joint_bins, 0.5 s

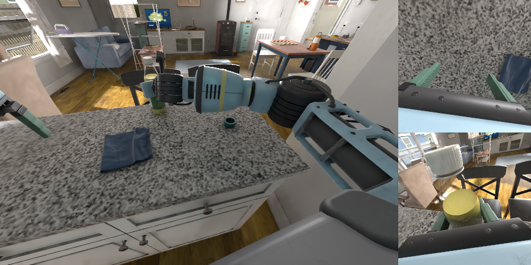R joints 123 18 -91 82 -154 52 -105, 754 -15 1026, 92 23 -32, 25 -97 0, 59. L joints 144 51 -96 90 101 -97 39, 559 319 1029, 10 0 -99, -1 -100 0, 110. Torso joints 347. Camera 212 -26 1253, 69 -23 -69, -32 -95 0

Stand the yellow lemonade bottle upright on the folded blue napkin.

143 129 127 132 144 133 123 114 128 128 128 128 128 128 128 255 128
